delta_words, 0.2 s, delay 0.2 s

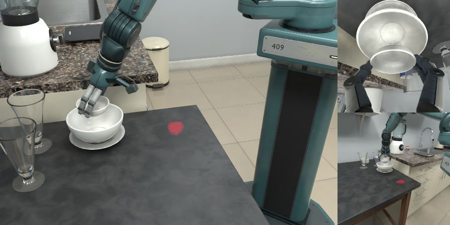R -197 450 801, -41 90 12, -27 0 -96, 76, tips 0 -47 122, 10 43 123, -10 44 123. Camera 565, 0 51 86, 100 0 0

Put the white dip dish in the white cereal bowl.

R right 1 down 15 close 15t500512500i500489500m500489500
